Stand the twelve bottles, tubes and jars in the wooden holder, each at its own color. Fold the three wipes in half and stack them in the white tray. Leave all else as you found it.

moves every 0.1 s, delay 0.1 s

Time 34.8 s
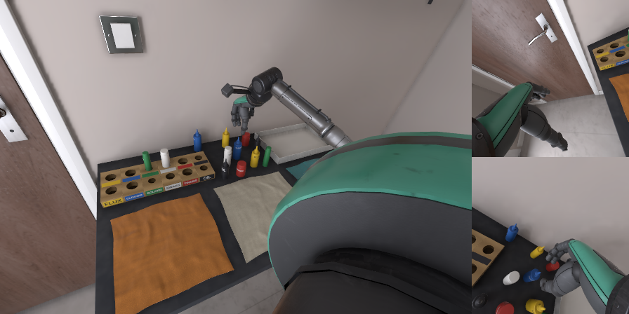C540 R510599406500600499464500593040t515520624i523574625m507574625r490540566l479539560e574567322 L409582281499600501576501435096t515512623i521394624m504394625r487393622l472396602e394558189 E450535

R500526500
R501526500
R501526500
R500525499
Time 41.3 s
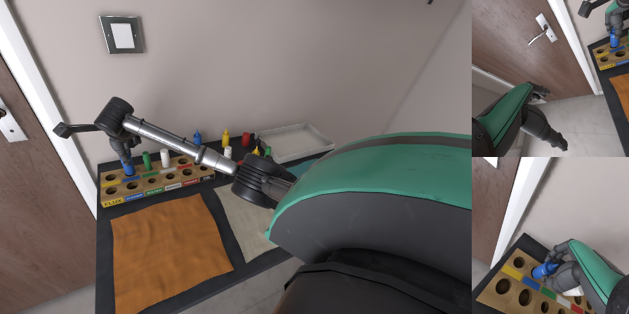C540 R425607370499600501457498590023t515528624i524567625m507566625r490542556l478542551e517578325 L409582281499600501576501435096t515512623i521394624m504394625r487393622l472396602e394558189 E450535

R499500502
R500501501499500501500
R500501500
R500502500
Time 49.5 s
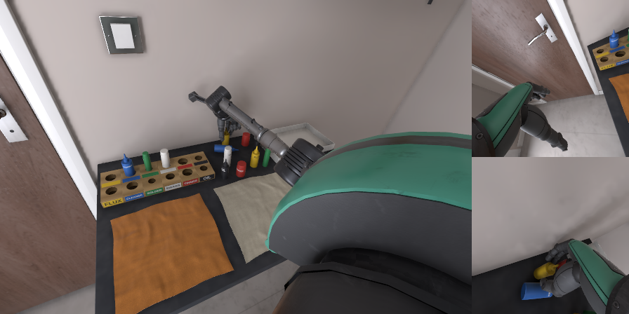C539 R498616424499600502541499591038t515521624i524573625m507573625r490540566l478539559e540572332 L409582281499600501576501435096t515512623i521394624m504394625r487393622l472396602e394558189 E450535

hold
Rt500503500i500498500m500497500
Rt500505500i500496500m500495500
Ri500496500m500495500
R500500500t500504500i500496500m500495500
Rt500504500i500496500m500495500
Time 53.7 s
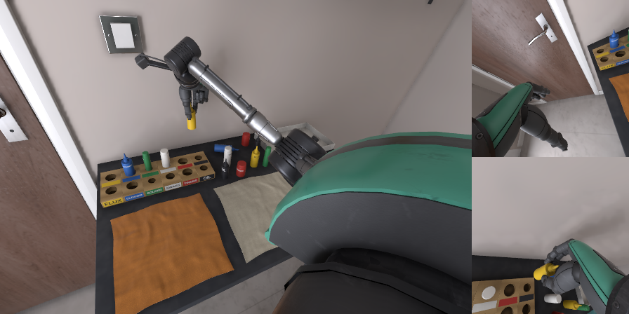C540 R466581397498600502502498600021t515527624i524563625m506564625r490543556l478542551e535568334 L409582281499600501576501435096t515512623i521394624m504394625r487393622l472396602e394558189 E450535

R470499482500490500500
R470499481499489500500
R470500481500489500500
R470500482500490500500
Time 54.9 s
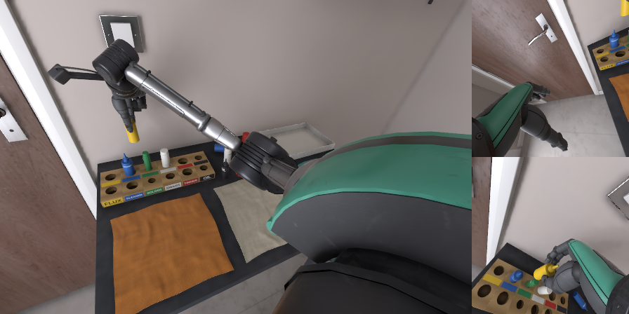C540 R427581373498600501456499590021t515527624i524563625m506564625r490543556l478542551e513569330 L409582281499600501576501435096t515512623i521394624m504394625r487393622l472396602e394558189 E450535

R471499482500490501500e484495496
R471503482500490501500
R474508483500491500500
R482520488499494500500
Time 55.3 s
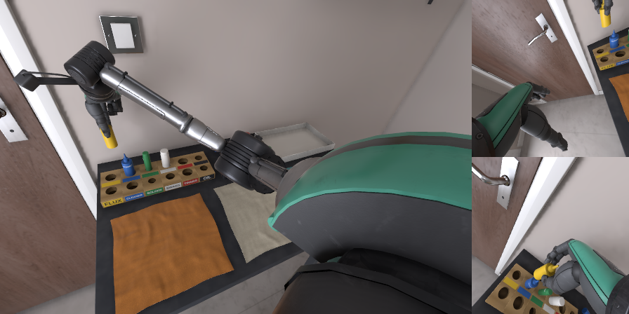C540 R414583366498600500444499583021t515527624i524563625m506564625r490543556l478542551e506568327 L409582281499600501576501435096t515512623i521394624m504394625r487393622l472396602e394558189 E450535

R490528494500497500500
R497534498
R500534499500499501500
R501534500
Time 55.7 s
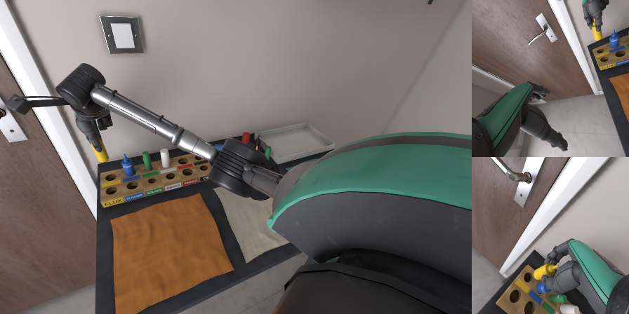C540 R412594364499600500441499581021t515527624i524563625m506564625r490543556l478542551e507573325 L409582281499600501576501435096t515512623i521394624m504394625r487393622l472396602e394558189 E450535

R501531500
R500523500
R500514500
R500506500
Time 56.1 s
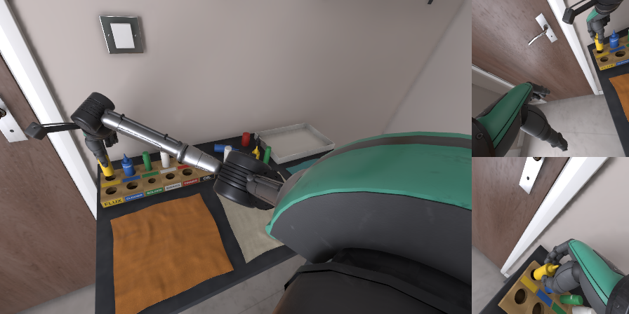C540 R412606364498600500441499581021t515527624i524563625m506564625r490543556l478542551e509576323 L409582281499600501576501435096t515512623i521394624m504394625r487393622l472396602e394558189 E450535

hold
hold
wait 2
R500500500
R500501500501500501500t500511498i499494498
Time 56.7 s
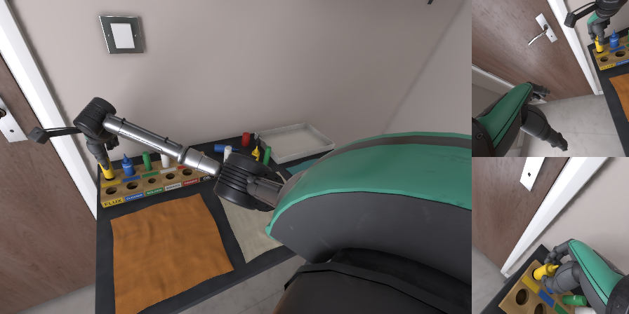C540 R412607364498600500441498581021t515527624i524563625m506564625r490543556l478542551e509577323 L409582281499600501576501435096t515512623i521394624m504394625r487393622l472396602e394558189 E450535

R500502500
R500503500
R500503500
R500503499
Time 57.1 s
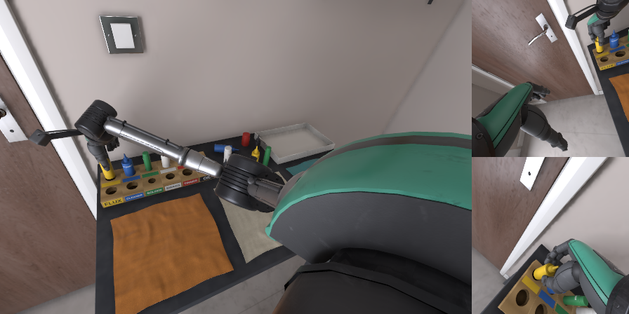C540 R412608364497600501441497581021t514527625i523562625m506564625r490543556l478542551e509577323 L409582281499600501576501435096t515512623i521394624m504394625r487393622l472396602e394558189 E450535

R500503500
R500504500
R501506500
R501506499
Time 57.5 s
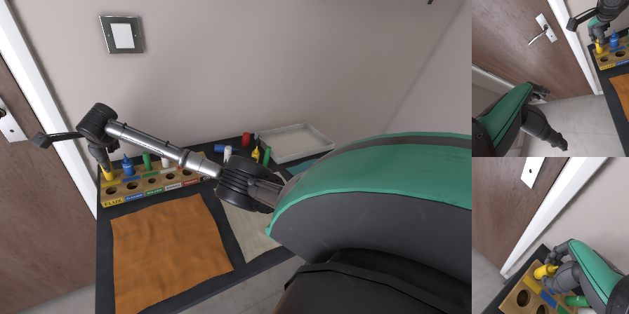C540 R412611364497600501441497581021t514527625i523562625m506564625r490543556l478542551e509578322 L409582281499600501576501435096t515512623i521394624m504394625r487393622l472396602e394558189 E450535

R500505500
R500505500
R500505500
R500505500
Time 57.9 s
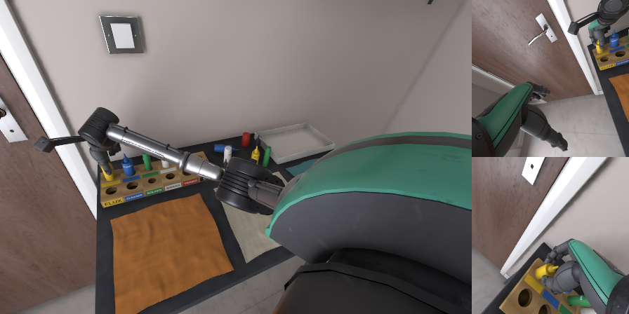C540 R412613364497600501441498581021t514527625i523562625m506564625r490543556l478542551e510579322 L409582281499600501576501435096t515512623i521394624m504394625r487393622l472396602e394558189 E450535

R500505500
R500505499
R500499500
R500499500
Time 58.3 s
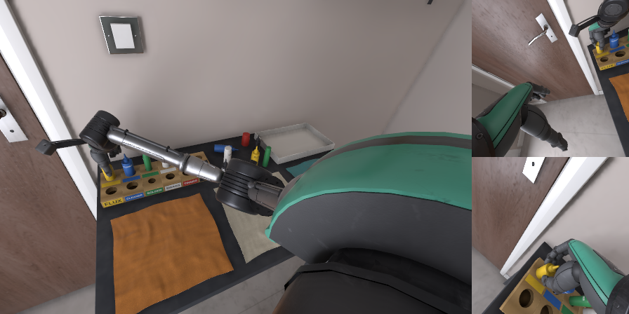C539 R411614365497600501441497581021t514527625i523562625m506564625r490543556l478542551e509579322 L409582281499600501576501435096t515512623i521394624m504394625r487393622l472396602e394558189 E450535

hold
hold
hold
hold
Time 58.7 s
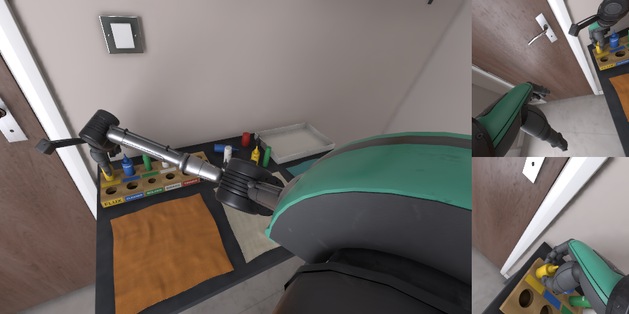C539 R411614365497600501441497581021t514527625i523562625m506564625r490543556l478542551e509579322 L409582281499600501576501435096t515512623i521394624m504394625r487393622l472396602e394558189 E450535

Rt502510498i500496499
R501500500t501504499i500498499m500498499
Rt500499500i500501500m500501500
hold
Rt500498500i500502500m500502500
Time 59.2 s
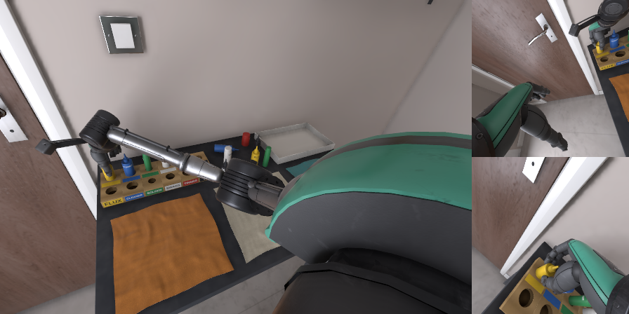C540 R412614365497600501441497581024t515526625i524564625m506565625r490543556l478542551e509579322 L409582281499600501576501435096t515512623i521394624m504394625r487393622l472396602e394558189 E450535

Rt500498500i500502500m500502500
Rt500496500i500505500m500505500
Rt500496500i500507500m500506500r500499502l500500503
Rr500498506l501498505
